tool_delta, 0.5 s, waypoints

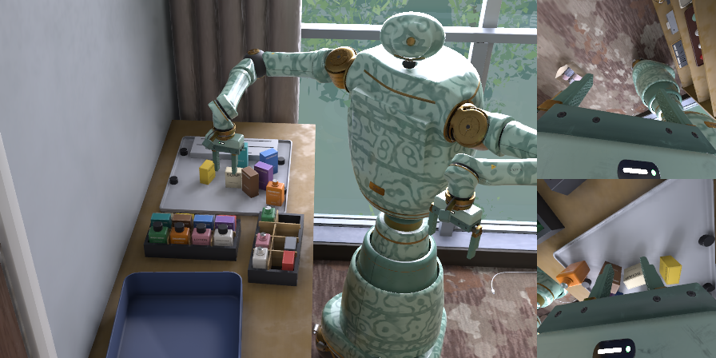R -135 1228 1828, 0 100 -1, -95 0 32, 47. L 456 1135 1360, 0 100 0, -65 0 76, 110. Base. Camera 1352, 0 57 82, 100 0 0

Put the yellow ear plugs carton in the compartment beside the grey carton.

R424596510499499508500 L500500500500500500500 B500500500
